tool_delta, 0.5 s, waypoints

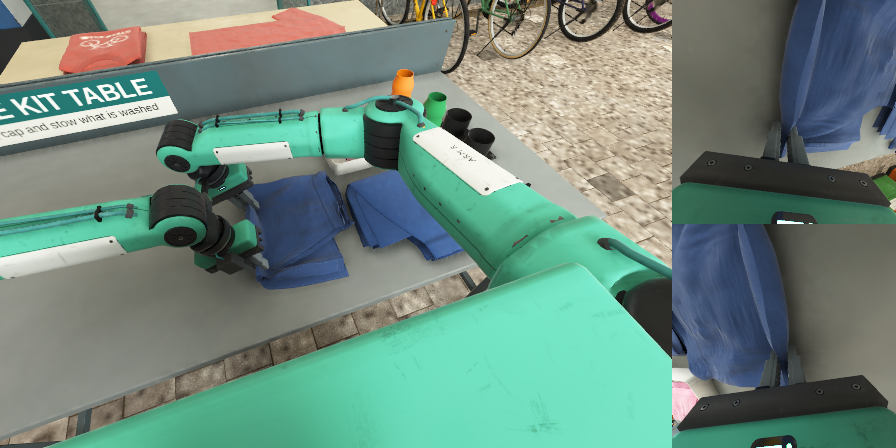R -204 524 424, 34 94 10, -90 35 -25, 11. L -158 522 264, 33 94 9, 90 -35 25, 10. Base. Camera 542, 0 82 58, 100 0 0

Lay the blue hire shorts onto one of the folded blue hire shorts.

R499495495499500499495 L499504496501499500495 B500500500
